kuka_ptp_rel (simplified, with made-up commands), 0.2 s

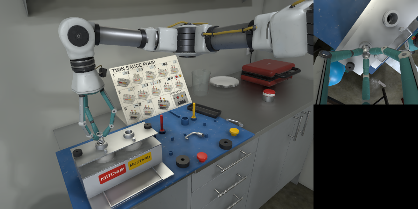R joints 74 53 -64 83 -102 102 74, 569 -320 186, -1 -1 -100, -66 75 0, 15, tips 0 -13 199, 12 8 199, -12 8 199. Torso joints 497. Base. Camera 381 203 525, 1 -90 -43, -100 2 -6

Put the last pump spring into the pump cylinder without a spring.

PTP_REL {A1 -0.50, A2 0.17, A3 0.04, A4 -0.12, A5 0.12, A6 -0.52, A7 -0.27}
GRIP(0.7)
